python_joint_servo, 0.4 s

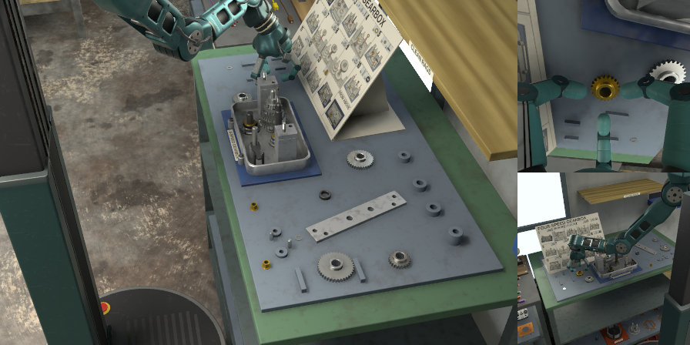R joints -48 32 59 -37 -77 -109, 465 329 904, 0 0 -100, -95 32 0, 45, tips 0 -31 137, 27 15 137, -27 15 137. Torso joints 798. Base. Camera 151 -1169 1941, 14 73 -66, 98 -19 -1
arm.servo_j([-0.834, 0.564, 1.038, -0.648, -1.340, -1.911])
arm.gripper.move(0.045)
arm.move_thumb(0.000, -0.031, 0.137)
arm.move_index(0.027, 0.015, 0.137)
arm.move_middle(-0.027, 0.015, 0.137)
torso.move(0.798)
base.move(0.000, 0.000, 0.000)

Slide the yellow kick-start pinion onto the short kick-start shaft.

arm.servo_j([-0.844, 0.574, 0.946, -0.673, -1.287, -1.844])
arm.gripper.move(0.035)
arm.move_thumb(0.000, -0.027, 0.137)
arm.move_index(0.022, 0.012, 0.137)
arm.move_middle(-0.022, 0.012, 0.137)
base.move(0.000, 0.000, -0.001)
